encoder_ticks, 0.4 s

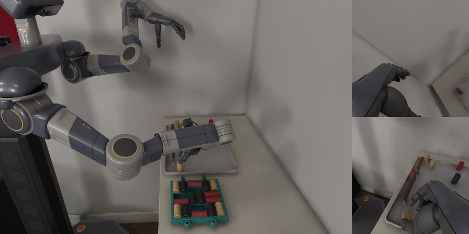R joints 18 74 -74 39 113 -100 -57, 504 -88 931, -53 0 -85, 0 100 0, 15, tips 15 26 124, 15 69 125, 6 43 74, -10 40 66, -21 39 59. L joints -22 105 43 98 -54 -115 -64, 489 304 1288, 31 8 -95, -95 12 -30, 96, tips 15 12 123, 21 -106 124, 4 -106 125, -13 -107 122, -28 -104 102. Torso joints 577. Base. Camera 464 -827 1471, 3 89 -45, 100 -5 -2
2255,2887,1207,2494,3335,915,1401,15,15,26,124,15,69,125,6,43,74,-10,40,66,-21,39,59,1797,3241,2535,3166,1436,736,1323,96,15,12,123,21,-106,124,4,-106,125,-13,-107,122,-28,-104,102,577,0,0,2048

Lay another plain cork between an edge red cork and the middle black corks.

2245,2859,1206,2469,3317,931,1368,15,15,26,124,15,68,125,6,43,74,-10,40,66,-21,39,60,1797,3241,2535,3166,1436,736,1323,96,15,12,123,21,-106,124,4,-106,125,-13,-107,122,-28,-104,102,577,0,0,2048
